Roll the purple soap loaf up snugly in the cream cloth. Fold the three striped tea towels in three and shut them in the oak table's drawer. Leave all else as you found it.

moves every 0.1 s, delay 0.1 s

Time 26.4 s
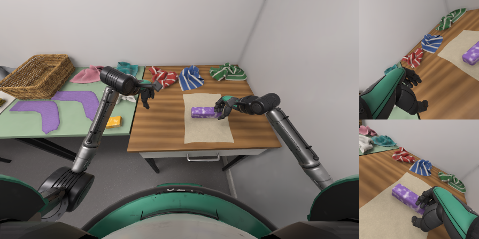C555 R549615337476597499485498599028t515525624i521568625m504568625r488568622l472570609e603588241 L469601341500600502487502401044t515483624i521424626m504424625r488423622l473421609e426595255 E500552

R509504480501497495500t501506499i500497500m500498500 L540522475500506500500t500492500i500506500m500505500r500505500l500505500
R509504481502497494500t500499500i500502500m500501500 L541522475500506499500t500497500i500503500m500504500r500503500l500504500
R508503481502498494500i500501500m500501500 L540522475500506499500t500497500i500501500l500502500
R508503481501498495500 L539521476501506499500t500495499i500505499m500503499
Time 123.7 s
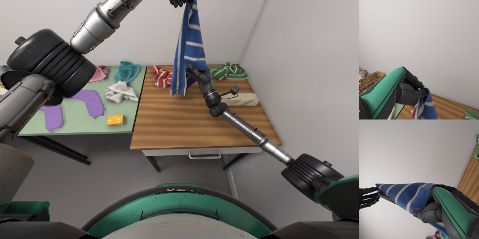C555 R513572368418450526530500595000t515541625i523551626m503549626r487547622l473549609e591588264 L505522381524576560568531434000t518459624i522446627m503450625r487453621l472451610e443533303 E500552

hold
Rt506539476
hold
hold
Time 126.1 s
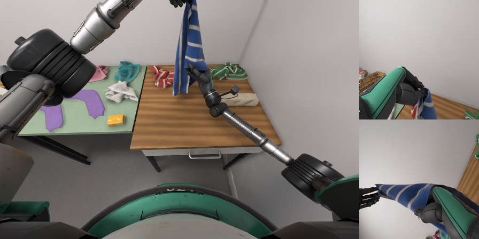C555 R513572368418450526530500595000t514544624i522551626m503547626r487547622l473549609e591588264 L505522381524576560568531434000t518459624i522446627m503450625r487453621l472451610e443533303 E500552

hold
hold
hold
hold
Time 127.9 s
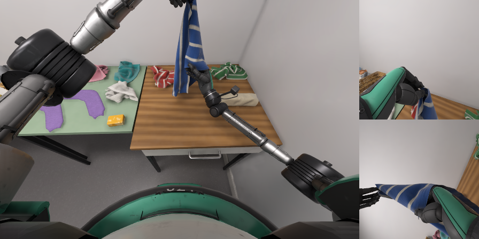C555 R513572368417450526530500595000t514544624i522551626m503547626r487547622l473549609e591588264 L505522381524576560568531433000t518459624i522446627m503450625r487453621l472451610e443533303 E500552

R512495494496508492500e501510477 L494502499499506500500
R514493492495510490500 L493501499499507500500
R515492491495510488500 L492502499499508500500
R515491491495510488500 L492502500498509501500
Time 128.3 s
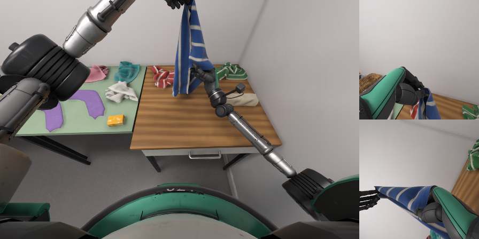C555 R518570366416462538541502591000t514544624i522551626m503547626r487547622l473549609e590592255 L503523381529577557562530427000t518459624i522446627m503450625r487453621l472451610e439535302 E500552

R517491491495511488500 L492503500498509501500e483502497
R518493492494512488500 L492503500498509500500
R517492495493509487500 L491503499499508500500
R515490499492505487500e469501500 L491505499499508501500
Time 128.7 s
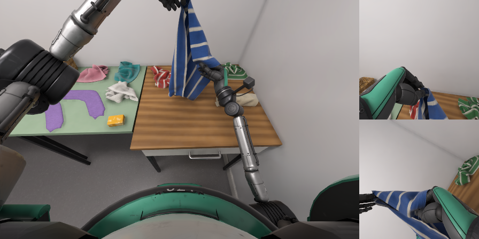C555 R525568363417481553554500584000t514544624i522551626m503547626r487547622l473549609e564603239 L500525381536579550552528419000t518459624i522446627m503450625r487453621l472451610e432537301 E500552

R514487502491502487500e494499512 L492506500499508502500
R513485504490501486500e509499518 L492506499499508501500
R512484504490500486500e519497523 L491506499499508501500
R511484504490500486500e527495526 L490506498499508501500
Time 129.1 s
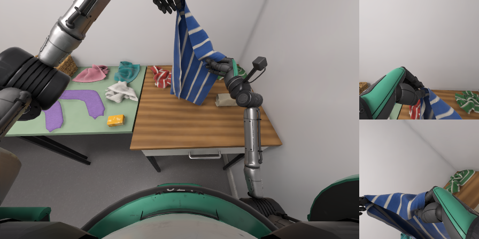C555 R531563364417504556556500583000t514544624i522552626m503547625r487547622l473549609e557603241 L497527380540580545542528414000t518459624i522446627m503450625r487453621l472451610e426539299 E500552

R511484504490500486500e532491528 L490505499499508501500
R511485504490500486500e535488529 L490506499498508501500
R511485504490500486500e530485530 L491507499498508502500
R511485504491499486500e524484532 L491506498499508502500
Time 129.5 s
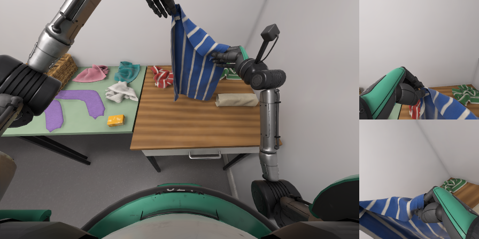C555 R536558366421528554557500582000t514544624i522552626m503547625r487547622l473549609e570600252 L493530380543582539531527409000t518459624i522446627m503450625r487453621l472451610e421542297 E500552

R508483506493496486500 L491505498499508502500
R506482508495493487500 L492507498499508502500
R504480510498490487500 L492507499498508502500
R503480511499488488500 L493508498498508503500
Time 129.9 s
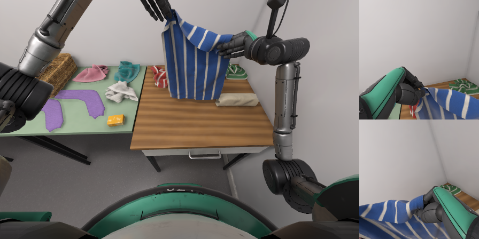C555 R539552368425547546551497586000t514544624i522552626m503547626r487547622l473549609e578593265 L490533378545583533520527406000t518459624i522446627m503450625r487453621l472451610e416543294 E500552

R503480511499487488500 L493507498499508503500
R503480511499488488500 L493507498499508503500
R503480511499488488500 L493507498498508503500
R502480510500488488500 L493507498498508503500
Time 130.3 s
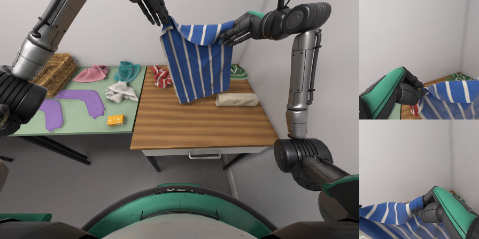C555 R540545373427560532534491594000t514545624i522552626m503547626r487547622l473549609e585582277 L487536377544586526508525403000t518459624i522446627m503450625r487453621l472451610e413544292 E500552

R501483509500490490500 L495506498499507502500
R501488506500493493500 L496504498500505501500
R501493503 L498502499500503501500
R501497501500499499500 L499500499
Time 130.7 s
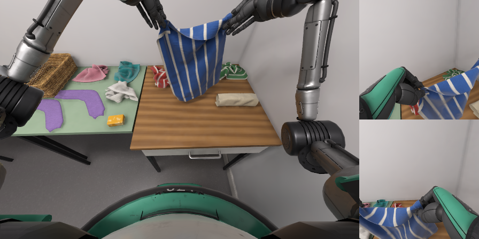C555 R541539376432569523520488597000t514545623i522551626m502547626r487547622l473549609e587572285 L485538376544587521499524403000t518459624i522446627m503450625r487453621l472451610e411545291 E500552

hold
hold
R500500499t507536478
hold
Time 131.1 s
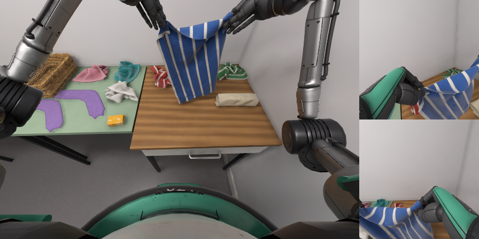C555 R541539376432570523520488597000t514546623i522551626m502548627r487547622l473549609e587571286 L485539376544588520498524403000t518459624i522446627m503450625r487453621l472451610e411545291 E500552

hold
hold
hold
hold
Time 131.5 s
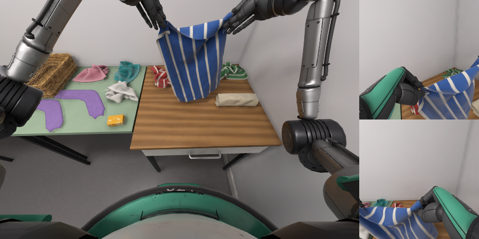C555 R541539376432570523520488597000t514546623i522551626m502549627r487547622l473549609e587571286 L485538376544588520498524403000t518459624i522446627m503450625r487453621l472451610e411545291 E500552

hold
hold
hold
hold
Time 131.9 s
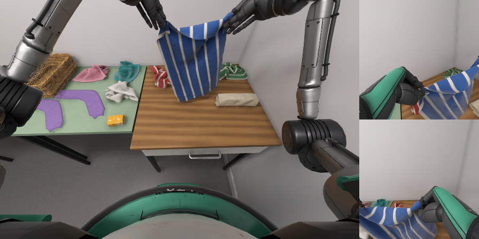C555 R541539376432570523520488597000t513547623i522551626m502549627r487547622l473549609e587571286 L485539376544588520498524403000t518459624i522446627m503450625r487453621l472451610e411545291 E500552

hold
hold
Rt507535478
hold
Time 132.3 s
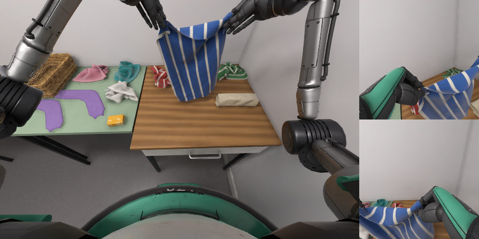C555 R541539376432570523520488597000t513547623i522551626m502549627r487547622l473549609e587571286 L485539376544588520498524403000t518459624i522446627m503450625r487453621l472451610e411545291 E500552

hold
hold
hold
hold
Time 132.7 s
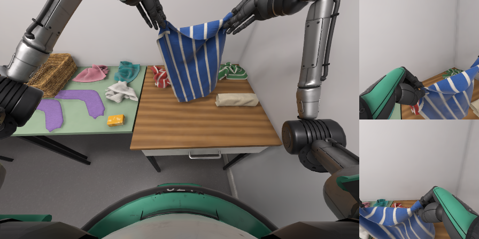C555 R541539376432570523520488597000t513547623i522551626m502550628r487547622l473549609e587571286 L485539376544588520498524403000t518459624i522446627m503450625r487453621l472451610e411545291 E500552

hold
hold
hold
hold
hold
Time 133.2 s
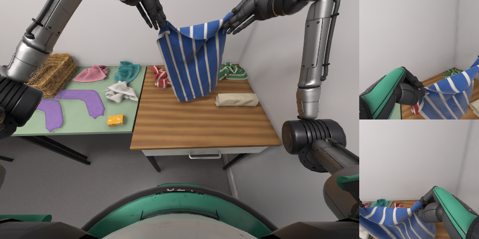C555 R541539376432570523520488597000t513547623i522551626m502550628r487547622l473549609e587571286 L485539376544588520498524403000t518459624i522446627m503450625r487453621l472451610e411545291 E500552

hold
hold
hold
hold
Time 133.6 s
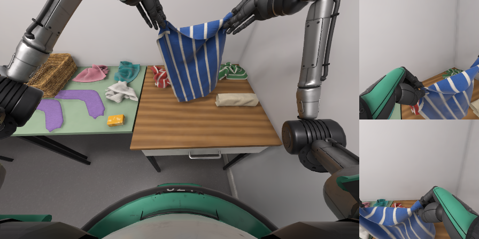C555 R541539376432570523520488597000t513547623i522551626m502550628r487547622l473549609e587571286 L485539376544588520498524403000t518459624i522446627m503450625r487453621l472451610e411545291 E500552

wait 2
R500502503498497499500 L499500502499500500500
R500504506496494499500 L498500505
R500507509494490498500 L497500509498501500500
R501510512492487497500 L496501512498501500500
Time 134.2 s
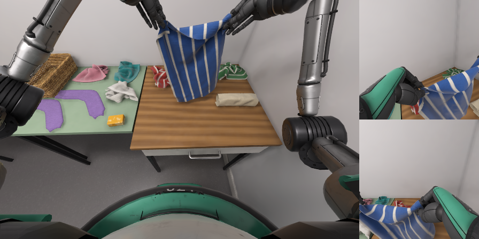C555 R541540377431571516514491599000t513547623i522551626m502550628r487547622l473549609e587570287 L484539378544588519498522403000t518459624i522446627m503450625r487453621l472451610e411545291 E500552

R501512513491486497500 L495501513497501501500
R501511514491486497500 L496501512497501501500
R500511513492486497500 L496501512498502500500
R500510512492486497500 L495501511498502500500
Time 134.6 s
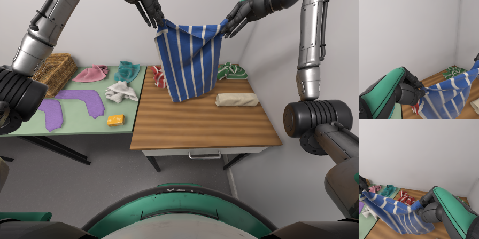C555 R541545382434575493494504600000t513547623i522551626m501551628r487547622l473549609e585561293 L482539383543589515496518402000t518459624i522446627m503450625r487453621l472451610e414543293 E500552

R500509510493489497500 L495500510
R500506508495492498500 L497500507498500501500
R501504504 L498500504
R502501501499499499500 L499499501500500500500
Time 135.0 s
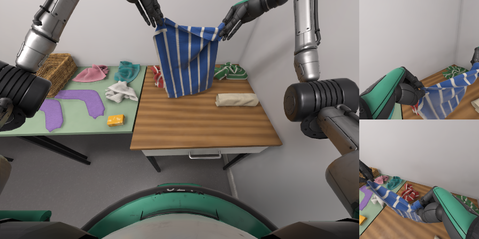C555 R541548385438575477479513597000t513548622i522551626m501551628r487547622l473549609e581551298 L481540386543589512495515401000t518459624i522446627m503450626r487453621l472451610e416542294 E500552

hold
hold
hold
hold
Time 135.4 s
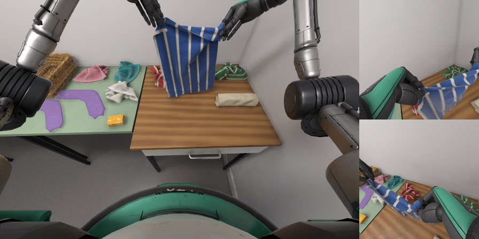C555 R541548385439575476479514597000t513548622i522551626m501551628r487547622l473549609e580550299 L481540386544589512494516401000t518459624i522446627m503450626r487453621l472451610e417542295 E500552

hold
hold
hold
hold
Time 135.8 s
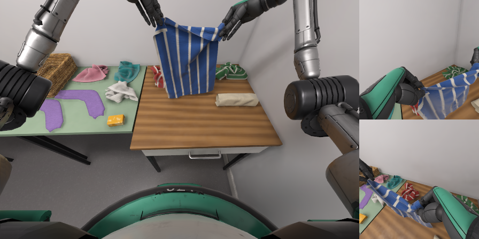C555 R541548385439575476479514597000t513548622i522551626m501551628r487547622l473549609e580550299 L481540386544589512494516401000t518459624i522446627m503450626r487453621l472451610e417542295 E500552

hold
hold
hold
hold
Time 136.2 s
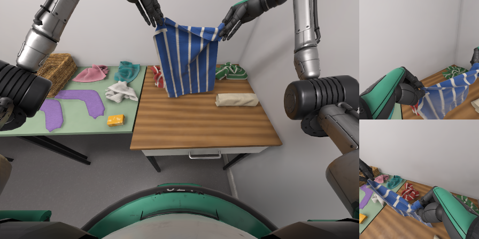C555 R541548385439575476479514597000t513548622i522551626m501551628r487547622l473549609e580550299 L481540386544589512494516401000t518459624i522446627m503450626r487453621l472451610e417542295 E500552

hold
hold
hold
hold
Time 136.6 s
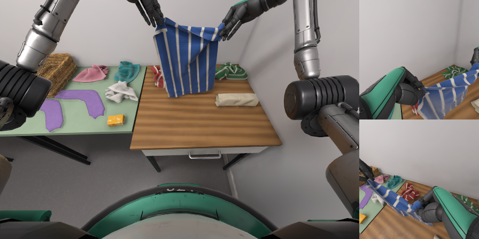C555 R541548385439575476479514597000t513548622i522551626m501551628r487547622l473549609e580550299 L481540386544589512494516401000t518459624i522446627m503450626r487453621l472451610e417542295 E500552

hold
hold
hold
hold
